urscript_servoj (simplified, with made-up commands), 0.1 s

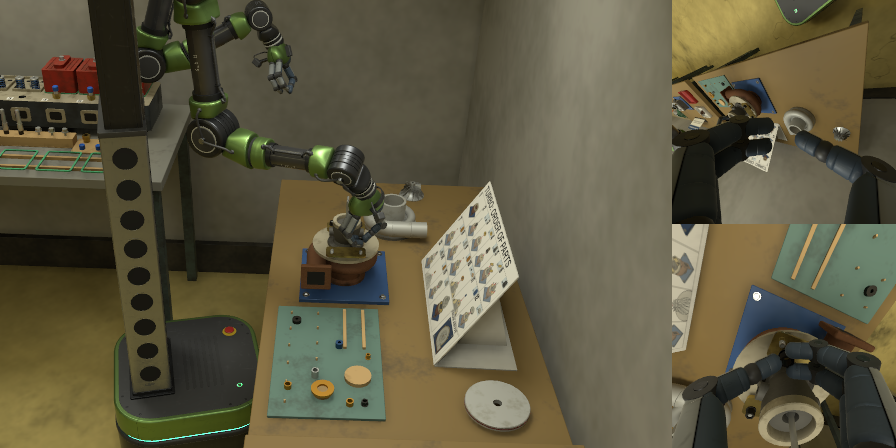R joints 35 -3 97 28 -71 126, 434 -417 148, -6 -2 -100, -97 -25 7, 3, tips 0 -11 129, 12 10 131, -12 9 131. L joints 0 -25 142 0 -88 -116, 351 140 322, 13 -58 -81, 60 69 -40, 21, tips 0 19 129, 12 -18 131, -12 -19 130. Torso joints 830. Base. Camera -44 -1918 1184, 22 82 -53, 97 -24 4
right: servoj([0.6125, -0.0445, 1.6891, 0.4959, -1.2432, 2.2074])
right: rq_move(249)
right: set_thumb([0.000, -0.011, 0.129])
right: set_index([0.012, 0.010, 0.131])
right: set_middle([-0.012, 0.009, 0.131])
left: servoj([0.0016, -0.4306, 2.4764, 0.0017, -1.5396, -2.0235])
left: rq_move(213)
left: set_thumb([0.000, 0.019, 0.129])
left: set_index([0.012, -0.018, 0.131])
left: set_middle([-0.012, -0.019, 0.130])
set_torso([0.830])
set_base([0.000, 0.000, 0.0000])

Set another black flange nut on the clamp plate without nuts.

right: servoj([0.6088, -0.0372, 1.6395, 0.5022, -1.2044, 2.1886])
right: rq_move(255)
right: set_thumb([0.000, -0.009, 0.128])
right: set_index([0.012, 0.008, 0.130])
right: set_middle([-0.012, 0.008, 0.130])
left: set_index([0.012, -0.019, 0.131])
left: set_middle([-0.012, -0.018, 0.130])
set_base([0.000, 0.000, 0.0001])
